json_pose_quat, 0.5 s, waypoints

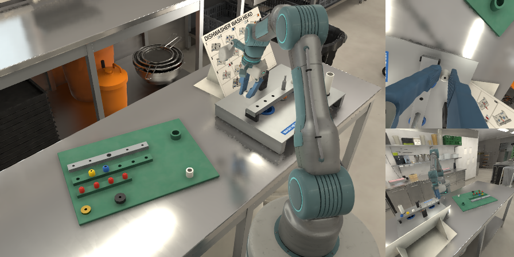R 645 -159 169, 11 4 -99, 94 33 12, 20. Base. Camera -420 552 1041, 70 -32 -64, -42 -91 1
{"arm": {"position": [0.645, -0.159, 0.169], "rotation": [0.032, 0.575, 0.816, 0.050], "gripper": 0.020}, "base": [0.000, 0.000, 0.000]}

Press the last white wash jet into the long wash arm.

{"arm": {"position": [0.652, -0.279, 0.157], "rotation": [0.034, 0.576, 0.816, 0.050], "gripper": 0.000}}
